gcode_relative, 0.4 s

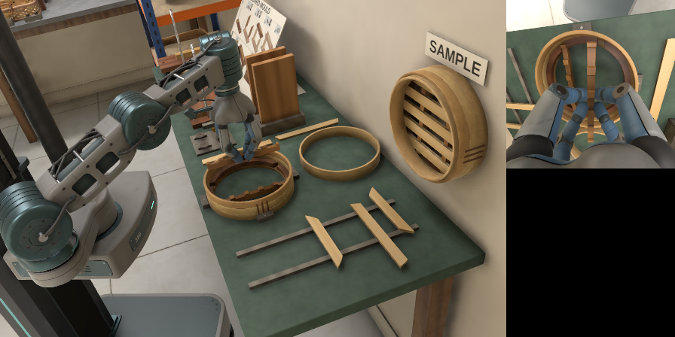R 407 185 96, 8 -17 -98, 43 90 -12, 15, tips 0 -17 157, 18 0 157, 0 18 157, -17 0 156. Base. Camera 624 -701 720, -17 79 -59, 98 11 -15

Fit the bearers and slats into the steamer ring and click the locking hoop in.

G91 G1 X-4.5 Y7.4 Z-12.3 A-0.6 B0.3 C2.9 S0.7
M100 (thumb) 0.0 -0.8 1.1
M100 (middle) 1.0 -0.2 -0.8
